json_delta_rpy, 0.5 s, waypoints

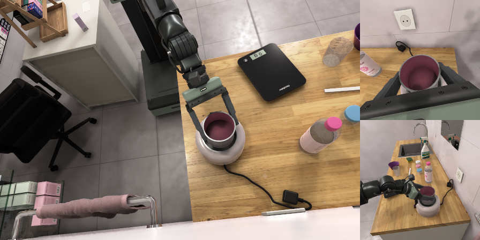R 887 194 1055, 78 18 -61, 23 -97 2, 93. Camera 1125 155 1696, -42 -10 -90, 18 96 -19

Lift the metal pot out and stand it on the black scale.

{"arm": {"position": {"x": -125.4, "y": 153.8, "z": 13.3}, "rotation": {"roll": -0.1, "pitch": 0.2, "yaw": 4.2}, "grip": 0.65}}
